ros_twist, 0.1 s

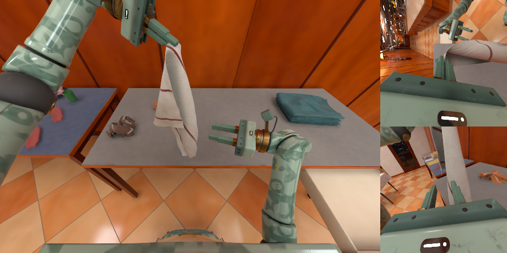R 406 -79 1070, 34 93 -11, 94 -34 0, 35. L 501 45 1296, -29 -81 -50, 17 47 -87, 2. Base. Head 0 48. Camera 139 1 1390, 67 0 -74, 0 -100 0

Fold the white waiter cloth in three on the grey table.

right_twist: {linear: {x: 0.000, y: 0.049, z: 0.010}, angular: {x: 0.04, y: 0.01, z: -0.08}}
right_gripper: {position: 0.035}
left_twist: {linear: {x: 0.000, y: 0.000, z: 0.000}, angular: {x: 0.00, y: 0.00, z: 0.00}}
left_gripper: {position: 0.000}
cmd_vel: {linear: {x: 0.000, y: 0.000}, angular: {z: 0.00}}
head: {pan: 0.00, tilt: 0.00}
